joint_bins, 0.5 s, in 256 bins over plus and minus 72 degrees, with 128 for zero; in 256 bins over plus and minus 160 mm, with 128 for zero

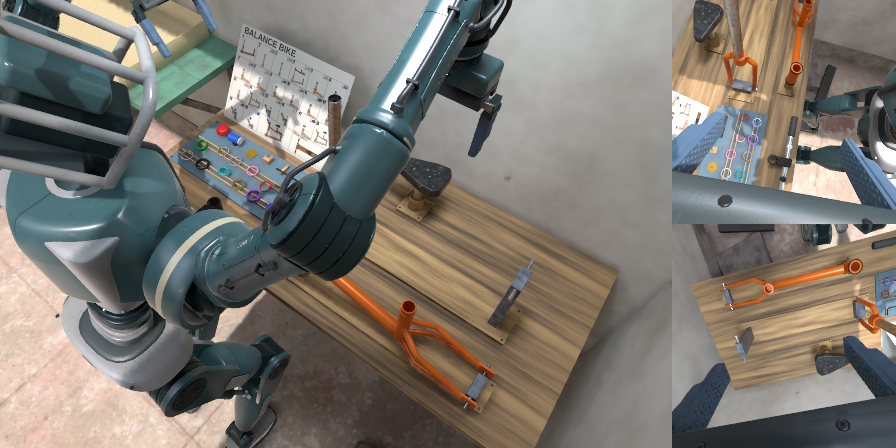R joints -4 143 20 74 141 -111 6, 362 -393 637, 0 0 -100, 0 100 0, 110. L joints 107 56 -66 103 -48 93 -27, 376 162 543, -3 -59 -81, -100 0 3, 110. Torso joints 399. Base. Camera -114 -582 1106, 45 35 -82, 61 -79 0

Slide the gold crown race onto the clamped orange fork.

128 128 128 128 128 128 128 255 124 131 132 130 120 137 126 255 129 128 128 128
